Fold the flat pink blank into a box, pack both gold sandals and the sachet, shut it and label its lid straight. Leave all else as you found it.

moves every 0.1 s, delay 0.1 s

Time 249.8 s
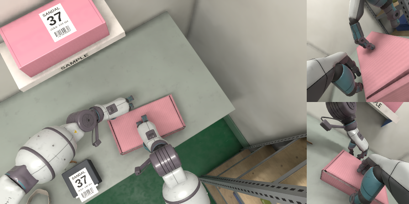C576 R496785283501600499463501593081t521509653i530609654m506611654e559775169 L467794316506595530412519457022t521463653i530421655m506421654e391689208

Rm500491502
Ri500498501
Rt500502500i500499500m500494501 Lt500501500i500499500m500499500
R501507499t500505500i500497499 L497491502t500504500i500496500m500495500
R501501499t500506500m500494500 L492481502t500505500i500495500e487485500
R501492499t500506500i500496500m500495500e497499511 L479475497500498500500e472479496
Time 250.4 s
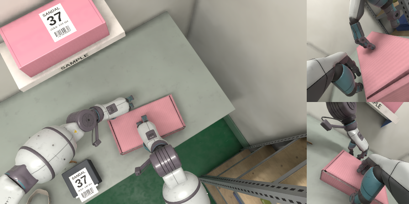C576 R496785283501600500462501593079t522510653i530608655m506610654e559775169 L467794316506595530412519457023t521464653i530420655m506420654e391688208

R501482499t500505500i500494500m500495500e497498514 L466478488500496500500
R499472500t500504500m500495500 L457480481500494500500
R499469499t500503500i500495500m500495500 L456482476499492499500
R500479500t500503500i500495500m500495500 L463486472499488498500
R501492500t500503500i500495500m500495500 L471487469499484497500
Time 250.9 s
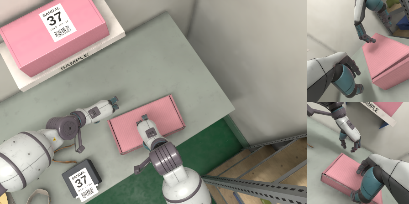C576 R496775282502600496463504593062t522518653i530599654m506602655e558774176 L450781310503595531416519450032t521468653i530416655m506416654e372672204

Rt500503500i500495500m500495500 L479487466498480496500
Rt500503500i500495500m500495500 L481486464498477495500e499448493
R500500500t500503500i500496500m500495500 L483486463498476495500e496458491
Rt500503500i500496500m500495500 L482488462498476495500e489471489
Rt500503500i500496500m500495500 L483488462498476495500e481483487
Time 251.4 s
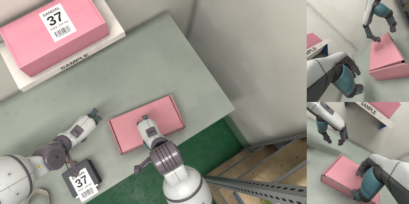C576 R496772282502600496463505593050t522522653i530591654m506594655e558773177 L437773292500595530441524423032t521468653i530416655m506416654e366646199

Rt500503500i500496500m500495500 L483487463499475496500e473494483
Rt500503500i500496500m500495500 L484487463499475496500e468504481
Rt499503500i500496500m500495500 L485487462498476496500e464514480
Rt499503500i500496500m500495500 L485487462498476495500e462524478
Rt500503500i500496500m500495500 L484487463499476495500e467525479
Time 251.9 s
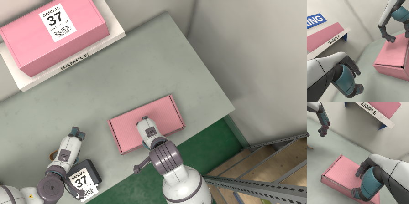C576 R496772282502600495463505593039t522527653i530585654m506586655e558773178 L428766271495596527483526405032t521468653i530416655m506416654e351644189

Rt500504500i500496500m500495500 L484486465499476495500
Rt500504500i500496500m500495500 L485488465498476495500
Rt500504500i500496500m500495500 L490491475499482497500
Rt500504500i500496500m500495500 L497496489
Rt500504500i500496500m500495500
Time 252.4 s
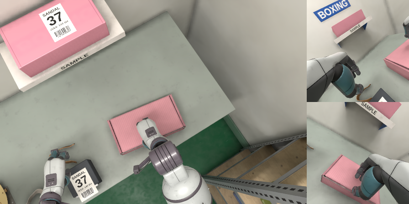C576 R496772282502600496463505593027t521532653i530579654m506578655e558773177 L420759253494597524525524406032t521468653i530416655m506416654e338652181

Rt500504500i500496500m500495500
Rt500504500i500496500m500495500
Rt500504500i500495500m500495500
Rt500504500i500495500m500495500
R500499499t500504500i500495500m500495500 L501500501
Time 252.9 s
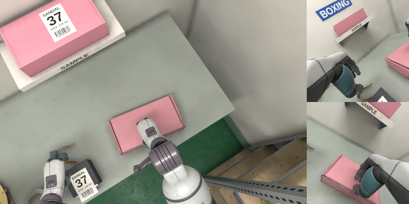C576 R496772282502600495463505593014t522538653i530572655m506571655e558773177 L420759253493597523526524406032t521468653i530416655m506416654e339652181

Rt500504500i500495500m500495500
Rt500504500i500495500
Rt500504500
Rt500504500
Rt499505500
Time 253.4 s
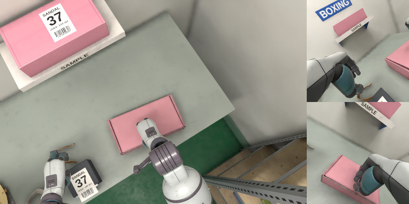C576 R496772282502600495463505593001t522544653i530565655m506564655e558773177 L420759253493597523526524406032t521468653i530416655m506416654e339652181

Rt499504500 Le492515495
Rt500505500 Le485531490
Rt500502499i500498499m500499499 Le482539487
Rt501512496i500491497m500496498 L499500500500500500500e484539486
Rt503522491i499484493m500493496 Le487539486
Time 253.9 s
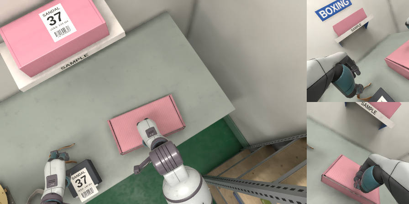C576 R496772282502600495463505593000t521549653i530565655m506564655e558773177 L421759253493597523526524406032t521468653i530416655m506416654e334662178

Rt502514495i499490496m500496498 Le489539485
Rt501505498i500496498m500501500 Le491539485
Rt501499500i501499500m500502501 Le492539485
Ri501499500 Le494539486
Le496539485
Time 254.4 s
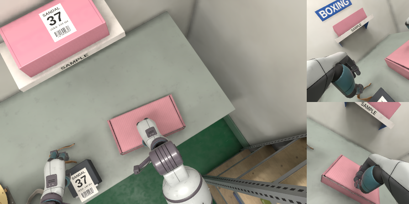C576 R496772282502600496463505593000t521550652i530564655m506562653e558773177 L421759253493597523526524406032t521468653i530416655m506416654e329682170

Le498538485
Le500538485
L500502499e501539485
Le503538485
Le505537485
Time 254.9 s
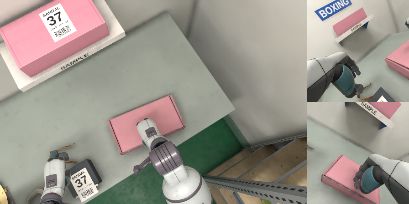C576 R496772282502600495463505593000t521549652i530564655m506563654e558773177 L420759253493597523526524406032t521468653i530416655m506416654e328702163

Le507536486
Ri499498499 Le509536485
Rt501502500 Le511537485
Le512535486
Ri500498499 Le514535486
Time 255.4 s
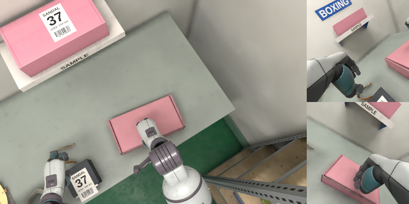C576 R496772282502600495463505593000t521549652i530564655m506563654e558773178 L420759253493597523526524406032t521468653i530416655m506416654e332721155

Le516535486
L501500500e517534486
Le519533486
Le521532486
Le522532486
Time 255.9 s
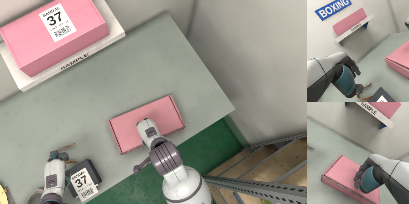C576 R496772282502600495463505593000t521549653i530564654m506563654e558773178 L420759253493597523526524406032t521468653i530416655m506416654e340739148

Le522529487
hold
hold
hold
hold
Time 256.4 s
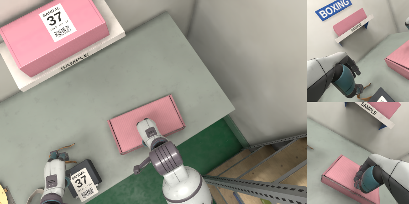C576 R496772282502600496463505593000t521549653i530564654m506563654e558773178 L421759253493597523526524406032t521468653i530416655m506416654e348749143

hold
Le502503499
Le510511495
Le519521491
Le525525489
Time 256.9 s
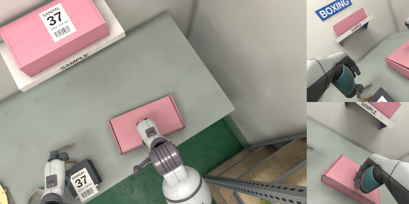C576 R496772282502600495463505593000t521549653i530564654m506563654e558773177 L420759253493597523526524406032t521468653i530416655m506416654e349751142

Le527526488
Le529524489
Le530523489
Le529521490
hold
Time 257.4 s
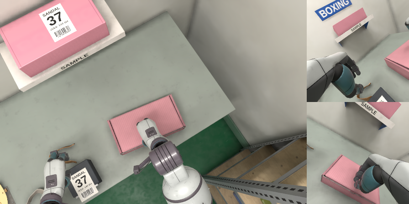C576 R496772282502600495463505593000t521549653i530564654m506563654e558773178 L420759253494597523526524406032t521468653i530416655m506416654e363764136

Le508505497
L499500500
hold
hold
hold
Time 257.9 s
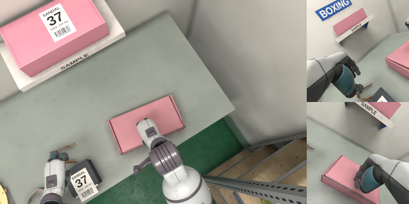C576 R496772282502600495463505593000t521549653i530564654m506563654e558773177 L420759253493597523526524407032t521468653i530416655m506416654e368767134

Re491505498
Re476511495
Re466515493
Re462514494
R500501500e462513495
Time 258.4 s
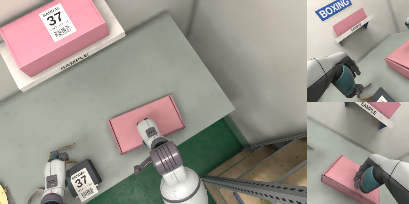C576 R496772282502600496463505593000t521549653i530564654m506563654e550777176 L420759253493597523526524407032t521468653i530416655m506416654e368767135

Re462511496
Re462510496
R500499501e461508497
R500500500e462506498
Re475503499
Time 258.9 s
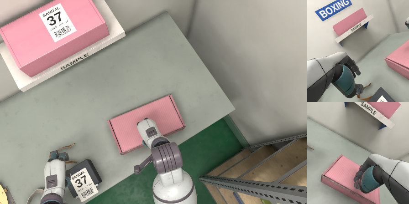C576 R496772282502600495463505593000t521549653i530564654m506563654e530782173 L420759253493597523526524407032t521468653i530416655m506416654e368767135

hold
hold
R507496511502490500500e531493511 L513506481501496501500
R514492521504480500500e550487522 L524513461503492501500
R520490526505475501500 L532516452505490502500
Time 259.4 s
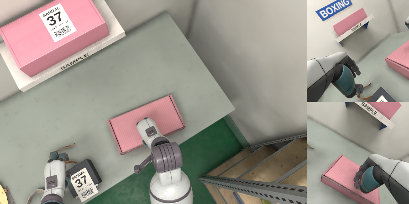C576 R496772284502600497458504591000t521549653i530564654m506563654e527782174 L421760250492597524528525407032t521468653i530416655m506416654e370768133

R519490526505475502500 L532516452505489503500
R517489527505475502500 L530515452504489502500e526518470
R517490527505475501500 L529516452504490502500e525515470
R517491527505475501500 L529516453504490502500e526514470
R518490527505476502500 L529515456504490502500e527513472
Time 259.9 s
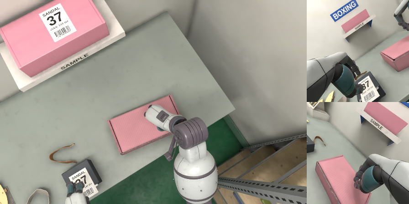C576 R505767296501600505425497567000t521549653i530564654m506563654e546773189 L436767228486595529542533415032t521468653i530416655m506416654e382779116

R518489527505476502500 L519509471
R517491525505477501500
R510494517503485500500
L499501501
hold
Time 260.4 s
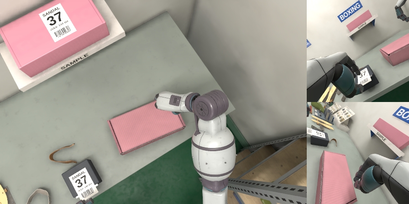C576 R514761310495599513405491529000t521549653i530564654m506563654e556762204 L445772214480593532549538422032t521468653i530416655m506416654e389782108

hold
hold
hold
R500501501
R500501501 L500500500
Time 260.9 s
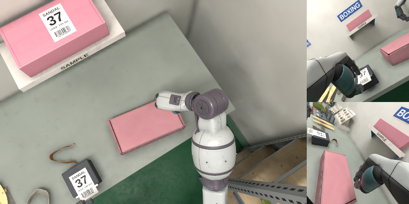C576 R514761311494599513404491527000t521549653i530564654m506563654e556762204 L445772214480593532549537421032t521468653i530416655m506416654e389782108

hold
R500500500
hold
hold
L499512499508499505500
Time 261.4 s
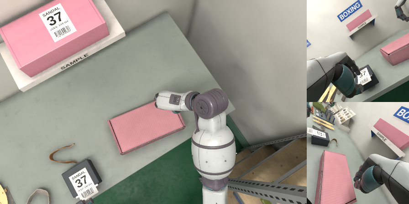C576 R514762311495599513404491527000t521549653i530564654m506563654e556762204 L445772214480593532549537421032t521468653i530416655m506416654e389782108

L499524498516499511500
L499531497520500513500e476495478
L498529498521501512500e477494484
L497528502518501511500e483495490
L496526505514501509500e489497496
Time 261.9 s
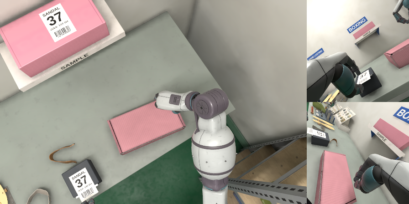C576 R514761311495599513404491527000t521549653i530564654m506563654e556762204 L443783214464575556540566437032t521468653i530416655m506416654e382780100

L494520510511501507500
R500501500 L493517512508501504500
L491510513504500502500
L491505513502500501500
L492501513
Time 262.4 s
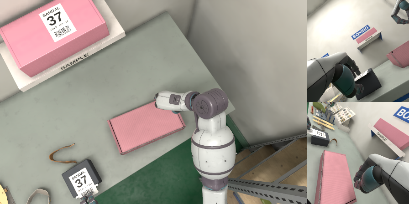C576 R514762311495599513404491527000t521549653i530564654m506563654e556762204 L440791220458562567533579448032t521468653i530416655m506416654e378779100

L493501512
L495500507
hold
hold
hold
hold
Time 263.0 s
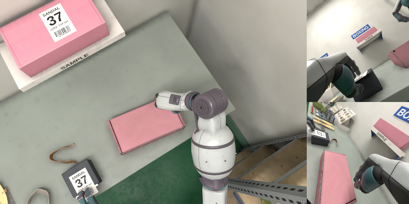C576 R514762311495599513404491527000t521549653i530564654m506563654e556762204 L437792224458561567532579448032t521468653i530416655m506416654e376779102

Lt500498500i500503500m500501500
Lt500494500i500506500m500505500
Li500506500
Li500506500m500505500
Lt500496500i500506500m500505500
Li500506500m500505500
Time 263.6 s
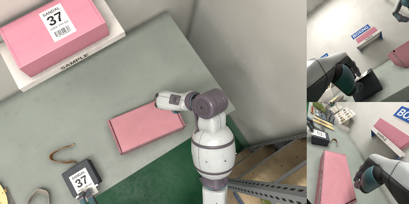C576 R514762311495599513404491527000t521549653i530564654m506563654e556762204 L437792224458561567532579448020t521463653i530423655m506422654e376779102

Lt500496500i500506500m500505500
Lt500496500i500506500m500505500
Lt500496500i500501499m500505500
Lt500496500i500500499m500500499
Lt500496500m500499499
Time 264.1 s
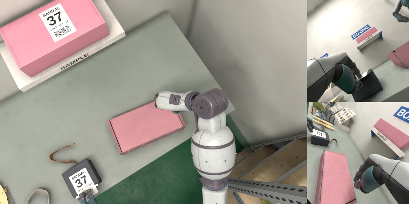C576 R514762311495599513404491527000t521549653i530564654m506563654e556762204 L437791224458561567532579448008t522457653i530429655m506428655e376778102

Lt500496500
Lt500496500
Lt500494498i500505498m500502499
Lt502481493i499514495m500506498
Lt504470486i499522491m501511495
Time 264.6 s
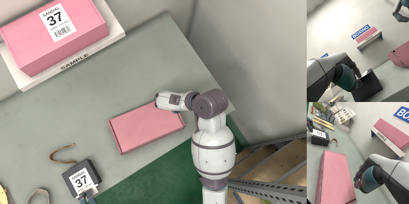C576 R514762311494599513404491527000t521549653i530564654m506563654e556762204 L437791224458561567532579448004t522452653i530428654m506427654e376779102

Lt504469485i499524489m501513494
Lt504473487i499525489m501513494
hold
hold
hold
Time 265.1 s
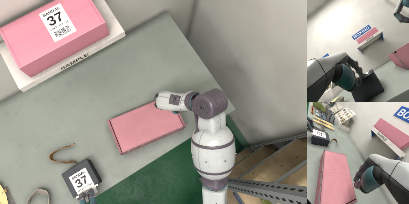C576 R514762311495599513404491527000t521549653i530564654m506563654e556762204 L436790224458560568533580450000t524447651i541432654m506430653e376778102

Lt502472486
hold
hold
L503502501i488524488e499499503
L503498500e498499504
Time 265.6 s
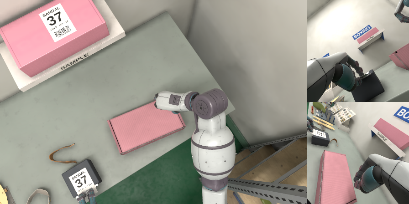C576 R514762311495599513404491527000t521549653i530564654m506563654e556762204 L436790224457560568533580450000t524447651i540431654m506429653e377779102

L503493499e499499502
L503488495t506473487e500500499
L505480491e501500499
L507476488499500500500t507474487i497521489e502500499
L509472487e504501499
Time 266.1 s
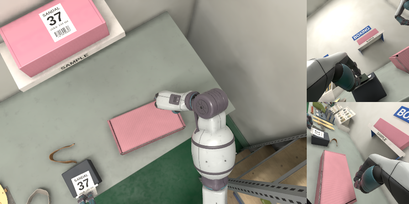C576 R514762311495599513404491527000t521549653i530564654m506563654e556762204 L438784222458561567533579448000t521446651i532433653m506429653e376778103

L512471486t508473487i499520491e507502499
L515473493i504518492
L517476506501501501500
L518483523502502501500
L518490538502502501500i500520490e516501534
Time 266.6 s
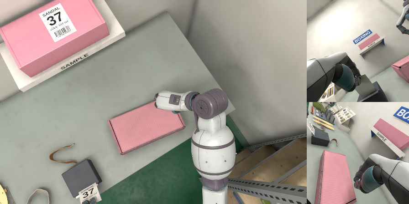C576 R514762311494599513404491527000t521549653i530564654m506563654e556762204 L446770220458561568532579448000t521446651i529433653m506430653e381780105

L517493547502503501500e516498539
L518494549501503501500e515497539
L518493548502503500500e516495538
L518493547502504500500e516494537
L518493547502504501500e515493535
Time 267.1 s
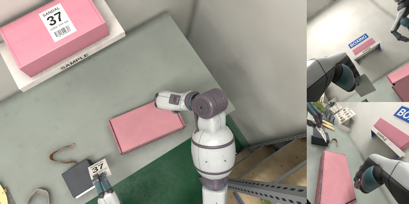C576 R514762311495599513404491527000t521549653i530564654m506563654e556762204 L455766244460558571528582450000t519447651i525433653m506431653e390779124

L518494548502504501500e516491536
L518493549502503500500e517489536
L517493549502503500500e517488535
L518494548502504501500e515486536
L520495546502504501500e506476547
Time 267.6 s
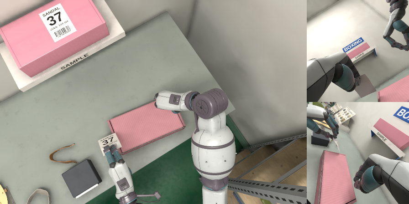C576 R514762311495599513404491527000t521549653i530564654m506563654e556762204 L463762267462555575524584451000t519447651i525433653m506431653e399774143

L525497542502503500500e501465558
L529501538503502501500e506461559
L535507533504502502500e523472543
L541509528504501502500e539484527
L545510524504501501500e549489518
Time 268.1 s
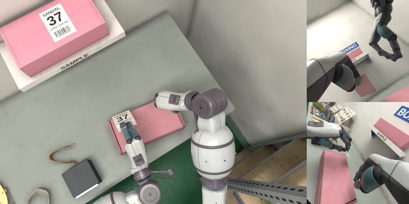C576 R513762311495599513404491527000t521549653i530564654m506563654e556762204 L479762291464548580519588456000t519447651i525433653m506431653e405759169

L543510521504501501500e549489514
L527507513503501501500
L510503505
hold
Lt510473488i503521491m500510495
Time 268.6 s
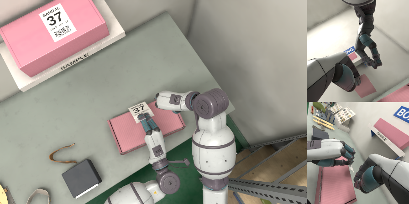C576 R514762311494599513404491527000t521549653i530564654m506563654e556762204 L493765299463543582517590460000t519447651i525433653m506431653e424754176

hold
hold
L501501500
hold
hold
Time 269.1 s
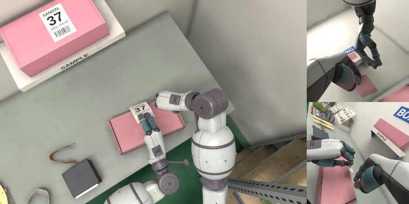C576 R514762311494599513404491527000t521549653i530564654m506563654e556762204 L493765299464544582517590460000t523447651i531433654m506431653e424754176

L500500499
hold
hold
R499503502500496500500 L502506498
R497506503500492499500 L504512496
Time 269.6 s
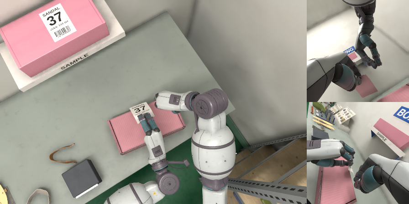C576 R514762311495599513404491527000t521549653i530564654m506563654e556762204 L493765298464544582518590460000t523447651i531433654m506431653e424754176

R497507504500491499500e498495510 L505515492
R497507504499491499500 L505513491t506474487
R496508504499490498500 L505512490
R497507504500490498500 L504512490499500500500
R498507504500491498500 L504513490498500499500
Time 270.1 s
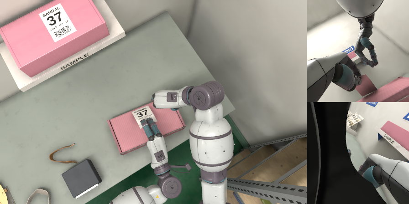C576 R512766313495599511401494510000t521549653i530564654m506563654e555759209 L496773294464544582517590460000t522447651i531433654m506431653e426757173

R497507504500491499500 L504513491497499498500
R496506504500491499500 L504513492494499497500
R497507504499491499500e506490510 L503512493492500497500
R498505502499494499500e508491506 L501507495
R500501501 L500503498
